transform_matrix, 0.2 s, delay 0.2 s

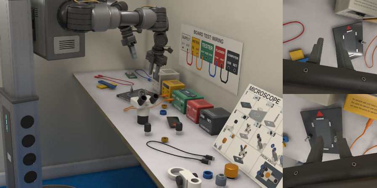R 618 -28 142, 0 23 -97, 24 -94 -22, 29. L 630 178 195, 20 -27 -94, -29 -94 20, 29. Base. Camera -660 -1712 716, 55 77 -31, 82 -57 3
right matrix: 0.970 0.243 -0.001 0.618 0.237 -0.944 0.231 -0.028 0.055 -0.224 -0.973 0.142; gripper: 0.029
left matrix: 0.937 -0.286 0.200 0.630 -0.229 -0.937 -0.266 0.178 0.263 0.204 -0.943 0.195; gripper: 0.029
base: 0.000 0.000 0.000

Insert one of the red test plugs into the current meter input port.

right matrix: 0.970 0.243 -0.001 0.618 0.236 -0.944 0.232 -0.030 0.056 -0.225 -0.973 0.141
left matrix: 0.937 -0.286 0.200 0.630 -0.229 -0.937 -0.265 0.176 0.263 0.202 -0.943 0.196
base: 0.000 0.000 0.082
